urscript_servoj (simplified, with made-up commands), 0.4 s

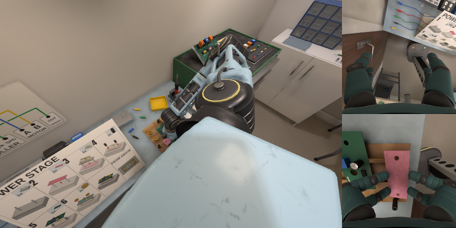R joints 62 81 -122 126 42 -50 -97, 233 -314 816, 0 0 -100, -95 31 0, 31, tips 19 -24 110, 19 23 110, -19 24 111, -19 -24 111. L joints 158 70 -137 96 -68 107 -69, 411 410 1269, 0 0 -100, 0 -100 0, 112, tips 19 66 131, 19 -66 131, -19 -66 131, -19 66 131. Torso joints 807. Base. Head -60 56. Camera 88 -61 1496, 28 -49 -83, -86 -50 0
right: servoj([1.0895, 1.4078, -2.1290, 2.1965, 0.7339, -0.8649, -1.6901])
right: rq_move(184)
right: set_thumb([0.019, -0.024, 0.110])
right: set_index([0.019, 0.023, 0.110])
right: set_middle([-0.019, 0.024, 0.111])
right: set_ring([-0.019, -0.024, 0.111])
left: servoj([2.7583, 1.2212, -2.3847, 1.6813, -1.1936, 1.8647, -1.2102])
left: rq_move(0)
left: set_thumb([0.019, 0.066, 0.131])
left: set_index([0.019, -0.066, 0.131])
left: set_middle([-0.019, -0.066, 0.131])
left: set_ring([-0.019, 0.066, 0.131])
set_torso([0.807])
set_base([0.000, 0.000, 0.0000])
set_head([-1.0450, 0.9738])

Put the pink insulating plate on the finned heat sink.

right: servoj([1.2165, 1.4545, -2.0132, 2.1114, 1.0502, -0.9398, -1.9698])
right: rq_move(219)
right: set_thumb([0.019, -0.020, 0.107])
right: set_index([0.019, 0.019, 0.106])
right: set_middle([-0.019, 0.020, 0.107])
right: set_ring([-0.019, -0.019, 0.107])
left: servoj([2.7564, 1.2190, -2.3847, 1.6792, -1.1929, 1.8633, -1.2111])
set_base([0.000, 0.000, -0.0001])
